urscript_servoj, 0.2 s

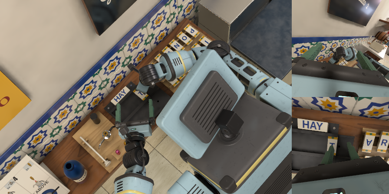R joints 106 9 -75 81 -118 93 46, 591 -2 60, 29 3 -96, 34 -94 8, 42. L joints 34 128 19 140 0 -7 -38, 429 152 405, 72 -68 -12, -68 -73 10, 110. Torso joints 408. Base. Camera -101 394 1887, 33 -18 -93, -72 -69 -12
servoj([1.8457, 0.1636, -1.3049, 1.4056, -2.0629, 1.6290, 0.8032]) # right
rq_move(158) # right
servoj([0.6011, 2.2266, 0.3379, 2.4356, -0.0049, -0.1236, -0.6651]) # left
rq_move(0) # left
set_torso([0.408])
set_base([0.000, 0.000, 0.0000])

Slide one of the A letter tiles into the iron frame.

servoj([1.8846, 0.1432, -1.2976, 1.2514, -1.8907, 1.6732, 0.3789]) # right
set_base([0.000, 0.000, -0.0001])
